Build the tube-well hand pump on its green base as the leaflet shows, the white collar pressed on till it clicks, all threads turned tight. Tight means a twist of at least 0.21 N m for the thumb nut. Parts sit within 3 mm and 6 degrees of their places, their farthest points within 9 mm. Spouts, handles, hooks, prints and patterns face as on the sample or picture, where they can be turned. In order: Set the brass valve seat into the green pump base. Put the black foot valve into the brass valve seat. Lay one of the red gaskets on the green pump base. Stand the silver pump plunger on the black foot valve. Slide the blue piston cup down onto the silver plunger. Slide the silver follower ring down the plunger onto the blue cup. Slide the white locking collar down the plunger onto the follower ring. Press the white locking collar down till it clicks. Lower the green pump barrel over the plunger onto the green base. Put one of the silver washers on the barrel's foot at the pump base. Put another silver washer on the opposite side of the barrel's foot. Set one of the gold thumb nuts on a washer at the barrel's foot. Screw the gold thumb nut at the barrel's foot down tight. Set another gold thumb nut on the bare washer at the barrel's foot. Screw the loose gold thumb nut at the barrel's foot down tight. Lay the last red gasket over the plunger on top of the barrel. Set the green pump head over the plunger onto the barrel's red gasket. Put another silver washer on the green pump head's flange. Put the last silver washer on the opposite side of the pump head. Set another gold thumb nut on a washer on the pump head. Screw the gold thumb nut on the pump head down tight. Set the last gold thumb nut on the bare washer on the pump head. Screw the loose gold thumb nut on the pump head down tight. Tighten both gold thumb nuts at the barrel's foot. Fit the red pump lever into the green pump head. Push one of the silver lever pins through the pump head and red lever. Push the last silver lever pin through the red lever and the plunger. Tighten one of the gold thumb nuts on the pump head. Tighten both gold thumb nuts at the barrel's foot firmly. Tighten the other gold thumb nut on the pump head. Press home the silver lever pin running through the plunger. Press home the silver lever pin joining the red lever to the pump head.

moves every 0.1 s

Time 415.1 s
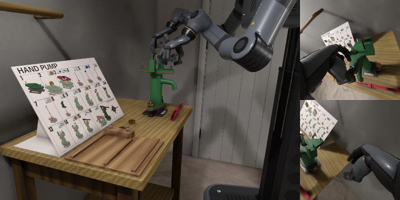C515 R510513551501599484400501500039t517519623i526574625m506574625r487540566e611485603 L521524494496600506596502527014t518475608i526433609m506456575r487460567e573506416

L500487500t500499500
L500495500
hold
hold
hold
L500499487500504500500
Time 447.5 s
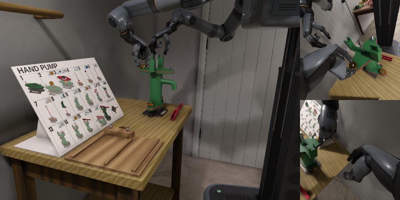C515 R510514551501599484400501500039t517519623i526574625m506574625r487540566e612485603 L488525507506599490427497432009t519470623i525434624m506455564r486457557e532460444

hold
hold
hold
L501500500500500500500
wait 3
Lt503467486i497534483
Lt501487496i499514496
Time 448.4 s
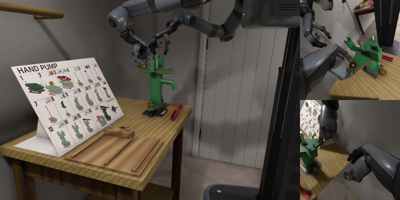C515 R510514551501599484400501500039t517519623i526574625m506574625r487540566e612485603 L488525507506599490428498431009t518470623i525435624m506455564r486457557e532460444

Lt500501500i500499500
hold
Lt500501500i500498500
Lt500501500i500498500
L500499500t500503499i500496500
hold
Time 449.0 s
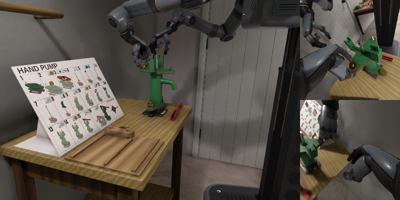C515 R510513551501599484400501500039t517519623i526574625m506574625r487540566e612485603 L488525507506599490427498432016t518475623i526430624m506455564r486457557e532460445

Li500499500
Lt499503500m500501505r500502504
Lt499503501m500501507r500501505
Lt499502501m500501507r500501505
Li500500501m500500506r500501506
